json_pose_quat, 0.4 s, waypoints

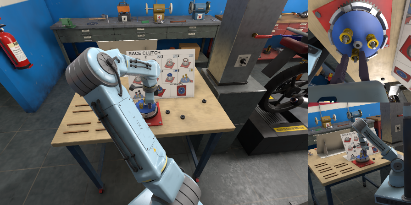R 459 -223 94, 0 0 -100, 78 -62 0, 27. Head -40 42. Camera 4 131 611, 57 -48 -67, -64 -76 0
{"arm": {"position": [0.459, -0.223, 0.094], "rotation": [0.002, 0.901, 0.434, 0.001], "gripper": 0.027}, "head": [-0.700, 0.732]}

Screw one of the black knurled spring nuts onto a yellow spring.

{"arm": {"position": [0.464, -0.247, 0.116], "rotation": [0.005, 0.824, 0.567, -0.003], "gripper": 0.038}, "head": [-0.697, 0.733]}
